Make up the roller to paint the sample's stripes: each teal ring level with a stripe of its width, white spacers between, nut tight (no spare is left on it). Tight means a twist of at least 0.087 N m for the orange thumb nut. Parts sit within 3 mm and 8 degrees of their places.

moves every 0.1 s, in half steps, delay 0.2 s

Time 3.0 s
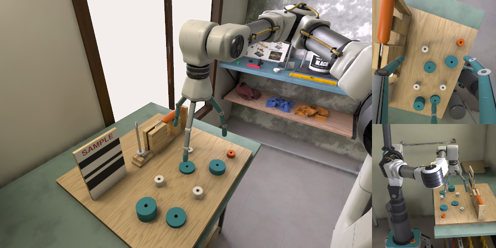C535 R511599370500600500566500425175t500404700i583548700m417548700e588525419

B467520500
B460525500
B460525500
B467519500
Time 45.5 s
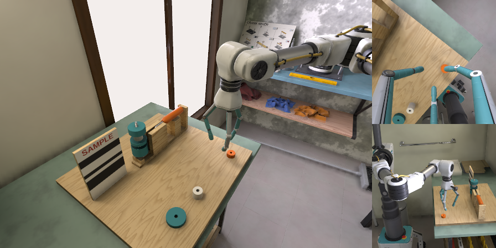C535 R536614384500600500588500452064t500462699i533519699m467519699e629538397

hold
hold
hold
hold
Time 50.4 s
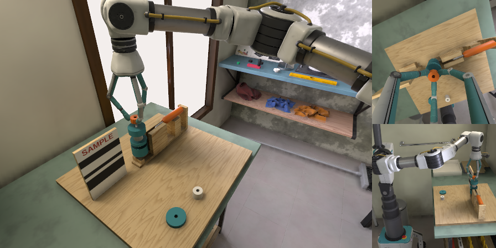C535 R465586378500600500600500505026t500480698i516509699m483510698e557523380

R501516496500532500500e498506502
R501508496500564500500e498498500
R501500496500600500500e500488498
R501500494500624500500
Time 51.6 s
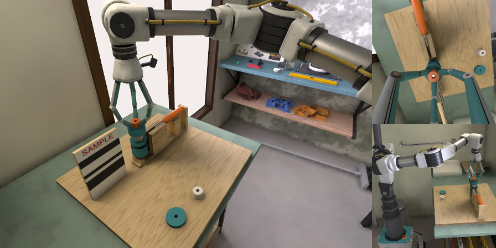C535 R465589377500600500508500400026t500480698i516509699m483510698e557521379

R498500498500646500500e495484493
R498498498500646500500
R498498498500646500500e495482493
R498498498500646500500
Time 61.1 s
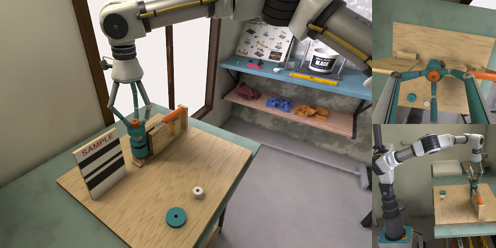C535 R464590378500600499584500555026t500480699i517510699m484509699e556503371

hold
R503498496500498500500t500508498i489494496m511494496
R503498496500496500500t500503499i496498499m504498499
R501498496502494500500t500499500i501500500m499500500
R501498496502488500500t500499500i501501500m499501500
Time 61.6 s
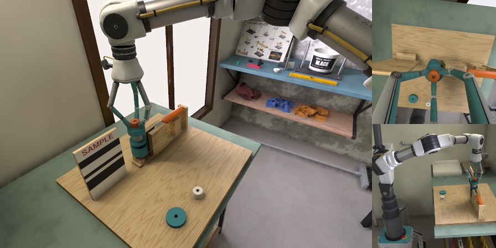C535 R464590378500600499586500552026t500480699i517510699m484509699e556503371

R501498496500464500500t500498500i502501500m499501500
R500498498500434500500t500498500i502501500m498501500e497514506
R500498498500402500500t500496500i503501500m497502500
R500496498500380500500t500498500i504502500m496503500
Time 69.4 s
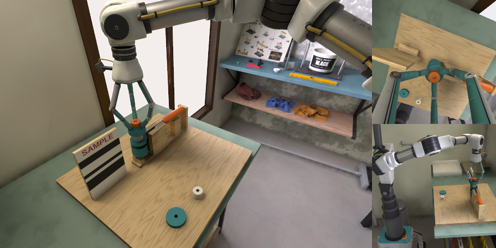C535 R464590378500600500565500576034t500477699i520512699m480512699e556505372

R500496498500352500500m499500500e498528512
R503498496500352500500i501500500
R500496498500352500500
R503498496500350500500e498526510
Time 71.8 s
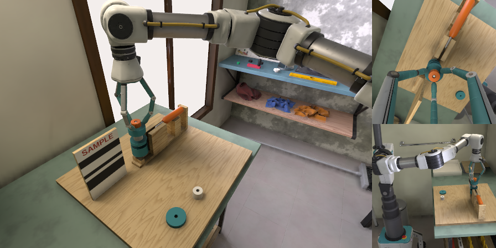C535 R464590378500600499585499447041t500473699i523513699m477513699e556524379

R501498496500482500500
hold
hold
hold
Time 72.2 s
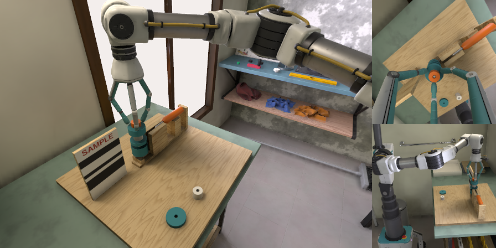C535 R464590378500600500598500479041t500473699i523513699m477513699e557524380

R500498498500502500500t500501500i498499500m502499500
R502498498500504500500t500504500i496498500m504498500
R502498498500506500500
R502498498500512500500t500503500i496498500m503498500
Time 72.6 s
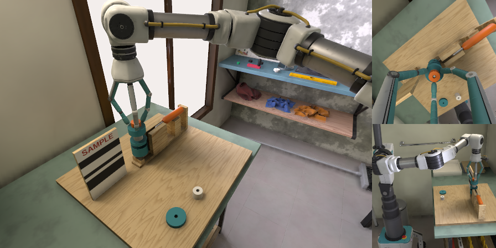C535 R464590378500600500598500479040t500473699i523513699m477513699e557524380

R500498498500538500500t500503500m503498500
R501498496500568500500t500503500
R501498496500600500500i495497499m505497499e498492498
R501498496500622500500t500510497i486492495m513492495
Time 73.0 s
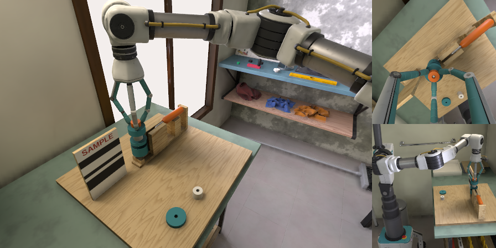C535 R464590378500600500596500472031t500478699i518510699m481511699e557525380

R500498498500634500500t500517494i477487491m521487491
R500498498500640498500t500518494i477488491m521486491e499494496
R500498498500642498500
R501496496500644498500e499486494
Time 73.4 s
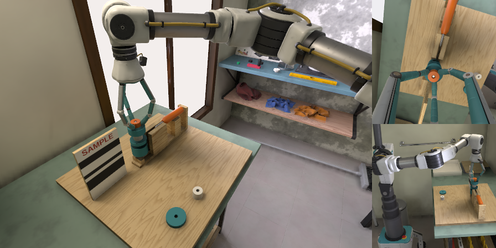C535 R464590378500600500556500417026t500480698i517509699m484511699e557523380

R501498496500644500500
R501496496500644500500m520485491
R500498498500644500500e501488496
R501498496500644500500
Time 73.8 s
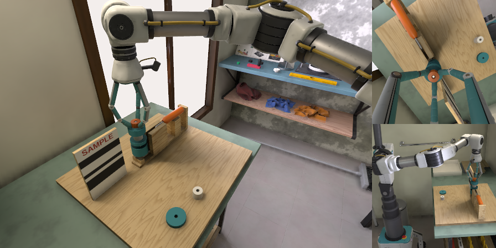C535 R464590378500600500491500400026t500480698i516509699m484511699e557521379

R501496496500644500500e497482493
R501498496500644500500
R500496498500644500500
R501498496500644500500e495486493
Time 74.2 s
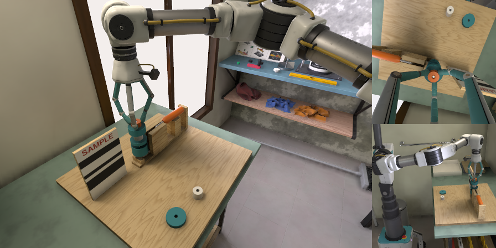C535 R464590378500600500423500437026t500480698i516509699m484511698e557519379

R501498496500644500500m520484491
R501496496500644500500e494480491
R501498496500644500500
R501498496500644500500e494478489
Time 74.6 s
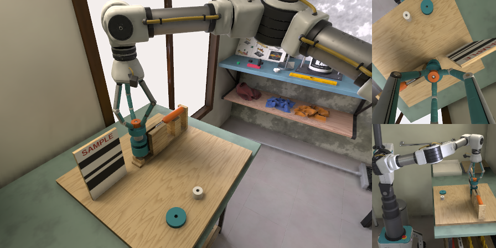C535 R464590378500600500402500520026t500480698i516509699m484510699e557516378

R501498496500644500500
R500496498500644500500
R500498498500644500500e494482489
R500498498500642500500
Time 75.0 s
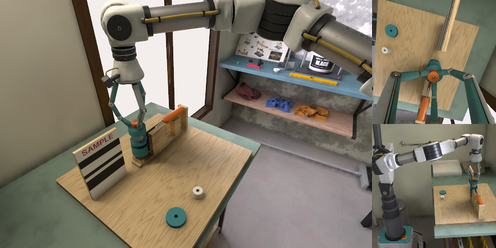C535 R464590378500600500445500584026t500480698i515509699m483510699e557512376

R501496496500628500500
R501496496500610500500i480487491m520483491
R501496496500594500500e494488491
R501496496500588500500
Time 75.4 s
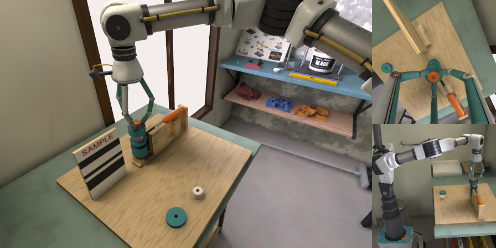C535 R464590378500600500517500599026t500480698i516509699m484510699e556509375

R501496496500586500500i477489491m518484491
R503498496500582500500e496488491
R500496498500560500500i475491491m516483492
hold
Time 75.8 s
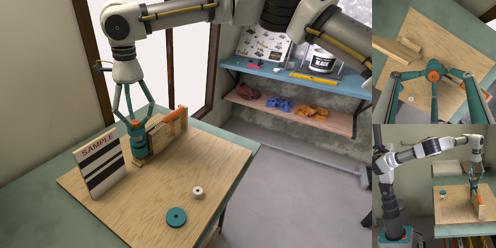C535 R464590378500600500557500582026t500480698i518507699m485510698e556507373

Ri473495491m513480493
R503496496i472497491m512479493
hold
Ri471498491m511478493
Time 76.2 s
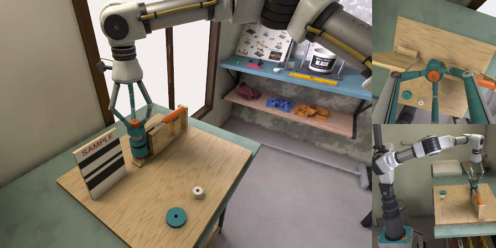C535 R464590378500600499576500565025t500480698i519504699m487512698e556505372

Rt500515495i477493492m514485494
R502496498502502500500t500507498i488499497m505491498
R502498498502504500500t500499500i500501500m500501500
R502498498502506500500i500501500m499501500
R500496498500508500500t500499500i501501500m499501500
R501486496t500498500i501501500m498501500
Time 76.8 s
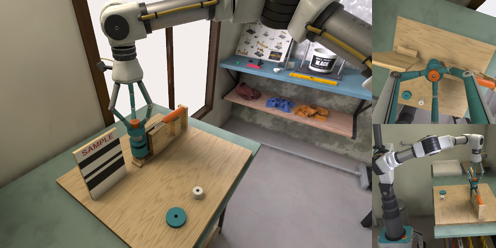C535 R464590378500600500576500565027t500479698i521505699m486512698e556505372

R501468496t500497500i503502500m497501500
R510440488t500492500i505507500m491503500
R526414478t500494501i504508501m491502501e525456495
R552412459i502506500m493501501
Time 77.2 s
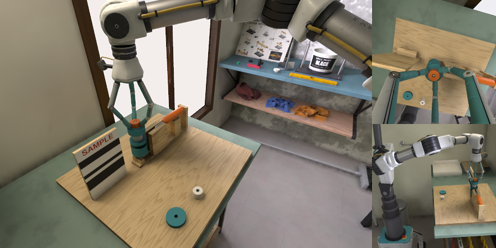C535 R464589378500600500578500563032t500476699i522506699m485513698e556504372

R580428440i501503500
R601454425m498500500
R611472419i500501500e595452524
R599482427e580462517
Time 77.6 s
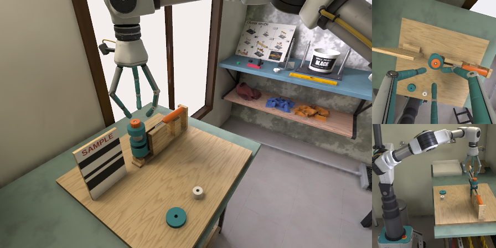C535 R471576373500600500578500562047t500470699i526514699m475515699e564496373

R578488441e559474511
R548494462e535486507
R524498478e517496505
hold
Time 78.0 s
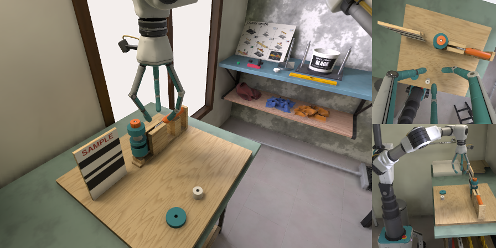C535 R487573362499600500578500562048t500470699i526515699m474515699e577489376

hold
hold
hold
hold
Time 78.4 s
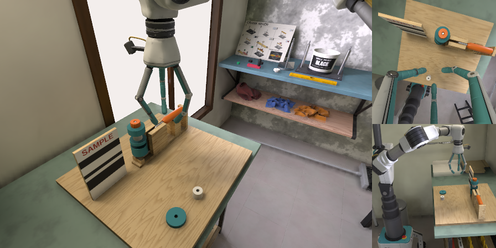C535 R490573360500600500578500562048t500470699i526515699m474515699e580488376

hold
hold
hold
hold
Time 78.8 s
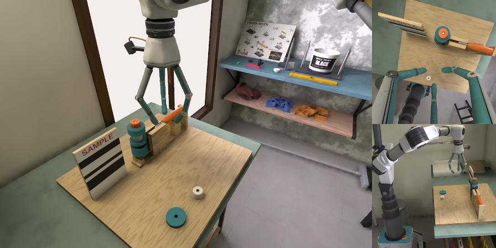C535 R490573360500600500578500562048t500470699i526515699m474515699e580488376

hold
hold
hold
hold
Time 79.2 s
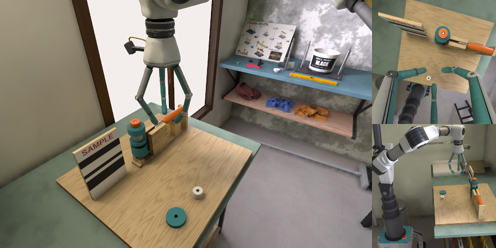C535 R490573360500600500578500562048t500470699i526515699m474515699e580488376

done
